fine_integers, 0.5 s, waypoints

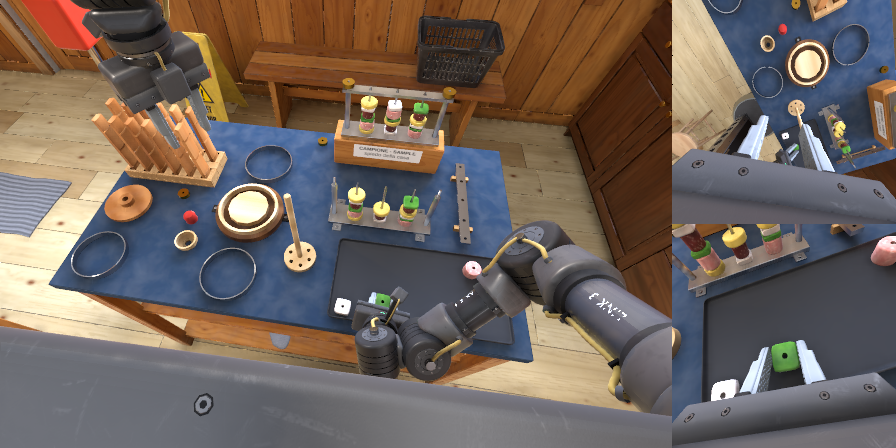R 372 -72 27, 70 -10 -71, -15 -99 0, 36. L 467 280 421, 0 0 -100, 78 -62 0, 44. Base. Head 7 58. Camera 119 9 756, 53 6 -85, 12 -99 0
37168,-7205,2708,28436,-2097,11760,3559,46652,28008,42080,-28291,-13653,10,4432,0,0,0,1222,10125

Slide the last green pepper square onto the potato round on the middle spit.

44088,-6579,10146,28604,-1519,11764,2959,46665,28002,42067,-28290,-13651,9,4432,0,-2,4,1211,10119
